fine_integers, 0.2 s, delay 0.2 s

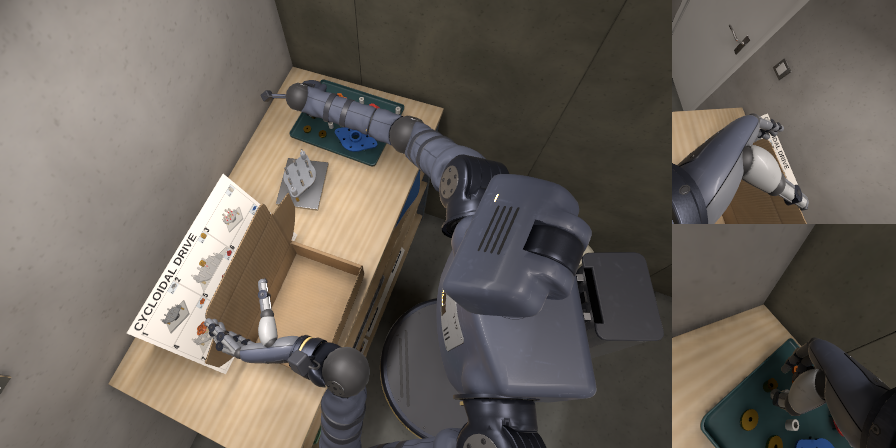R 462 -716 53, -1 -5 -100, -10 -99 5, 16, tips 15 26 124, 14 71 124, 6 43 74, -10 40 66, -21 39 60. L 491 6 448, 54 -84 -5, -80 -53 27, 96, tips 15 12 123, 21 -106 124, 4 -106 125, -13 -107 122, -28 -104 102. Base. Camera 232 179 1198, 11 -39 -91, -99 -3 -11
46179,-71586,5272,30916,-1605,-67,1602,1541,2602,12415,1420,7100,12437,629,4308,7382,-961,4005,6580,-2137,3891,5973,49082,641,44834,17082,-6527,13918,9600,1506,1199,12309,2111,-10565,12424,396,-10619,12530,-1255,-10690,12154,-2815,-10437,10222,0,0,0

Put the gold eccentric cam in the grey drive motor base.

46176,-71579,4789,30944,-1658,-35,1639,1526,2602,12410,1026,6983,12366,663,4378,7398,-964,3996,6543,-2115,3891,5975,49095,672,44822,17082,-6524,13918,9600,1504,1195,12310,2111,-10562,12425,395,-10616,12531,-1257,-10692,12153,-2817,-10435,10223,-4,0,1
